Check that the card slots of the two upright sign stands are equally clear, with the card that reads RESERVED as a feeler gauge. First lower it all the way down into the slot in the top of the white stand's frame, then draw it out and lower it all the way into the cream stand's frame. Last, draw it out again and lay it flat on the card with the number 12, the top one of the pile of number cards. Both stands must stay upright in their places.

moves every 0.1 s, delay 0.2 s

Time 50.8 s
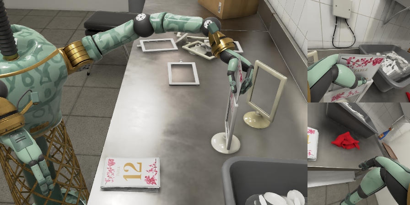C537 R435627361500600500564500424081t513490603i518589604m503590605e367567364 L553606410477555420403489521000t513467605i518456605m504456606e491589475

L497498505496500500500
L498497509493500501500
L498495511490500501500
L498491509488499501500
L498488505487499501500
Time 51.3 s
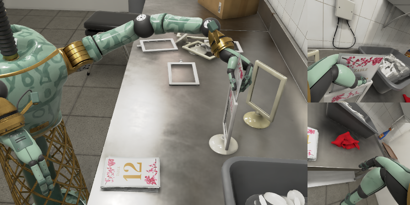C537 R435627361500600500564500424081t513490603i518589604m503590605e367567364 L553605412476548416403489521000t512467605i517456605m504456606e491591477

L497487502487499502500
L497486501488499502500
L496482500492500501500
L497479500
L497475500
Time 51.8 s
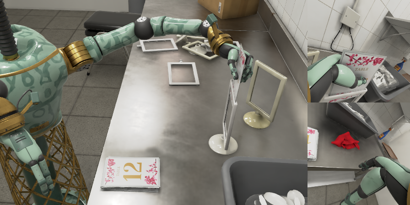C537 R435627361500600500564500424081t513490603i518589604m503590605e367567364 L554596414476526406403491522000t512467605i517456605m504456606e491595482

L496473500
L496478500
L496486500
L497494500
hold
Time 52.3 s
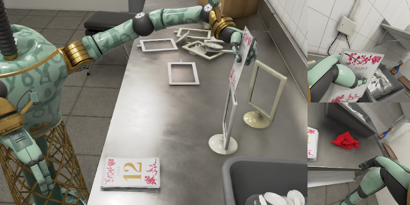C537 R435627360500600500564500424081t513490603i518589604m503590605e367567364 L553585414476526406403491522000t513467605i517456605m504457606e491589477

hold
hold
L497499500
R498496500e503496500 L496495500e501498498
R498490500e503490500 L496490500e501492499
R498484501e504484499 L497484501e501485498
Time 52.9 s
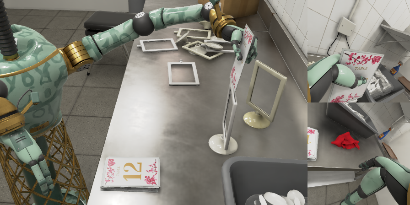C537 R435627361500600500564500424081t513490603i518589604m503590605e367567364 L554584414476526406403491522000t513467605i517456605m504457606e491589477

R498479501e503480500 L497478501e501480496
R498474500e502478501 L497473501e501477493
R498474500e502479500 L496474500e501477494
R499478500e503480500 L496478499e501479496
R499481500e504480500 L497480500e501481497
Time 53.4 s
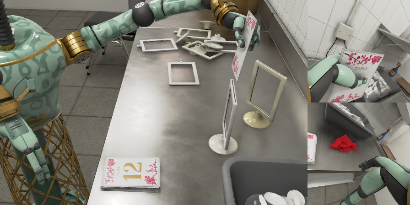C537 R435616361500600500564500423081t513490603i518589604m503590605e366556365 L554573414476526406403491522000t513467605i517456605m504457606e491577476

R499480500e503480499 L497480501e501481498
R498480500e503480499 L497480501e501481498
R498479500e503480500 L497479500e501480497
R498479500e503480500 L496479500e501480497
R498480500e503480500 L496480500e501481498
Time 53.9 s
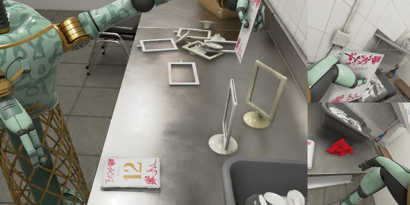C537 R435604361500600500564500424081t513490603i518589604m503590605e366544365 L554561414476526406403491522000t513467605i517456605m504457606e491566476

R498481500e504480499 L496481500e501481498
R498482501e504480499 L496481500e501481498
R498485501e505481499 L497484501e501483500
R498491500e505487498 L497490501e501488500
hold
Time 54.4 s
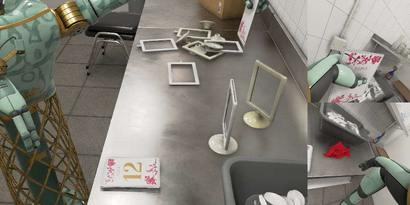C537 R435595361500600500564500424081t513490603i518589604m503590605e367535365 L554551414476526406403491522000t513467605i517456605m504457606e491557476

hold
hold
L496499500
hold
L497500501501499499500t500493498i500503499m500504498
